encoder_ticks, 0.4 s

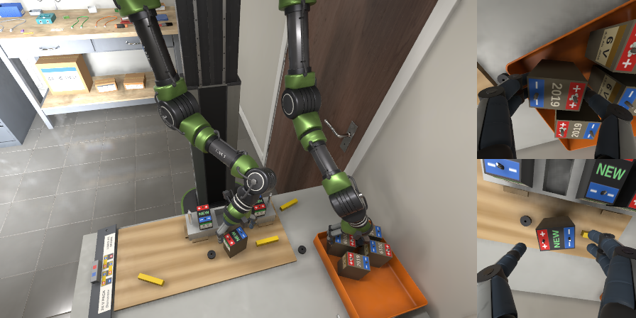R joints -33 13 73 -39 -97 -76, 492 -39 145, 0 0 -100, -30 95 0, 96, tips 0 -57 146, 12 56 147, -12 56 147. L joints 6 20 53 -40 -54 -107, 595 329 86, 0 0 -100, 50 86 0, 63, tips 0 40 145, 12 -40 146, -12 -40 146. Torso joints 844. Base. Camera 852 -163 901, -65 21 -73, 27 96 4
1676,2197,2880,1606,946,1184,96,0,-57,146,12,56,147,-12,56,147,2111,2273,2655,1594,1430,829,63,0,40,145,12,-40,146,-12,-40,146,844,0,0,2048

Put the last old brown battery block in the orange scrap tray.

1678,2206,2842,1607,970,1201,89,0,-53,146,12,53,147,-12,53,147,2110,2274,2651,1590,1432,834,49,0,34,144,12,-35,146,-12,-35,146,844,0,0,2048
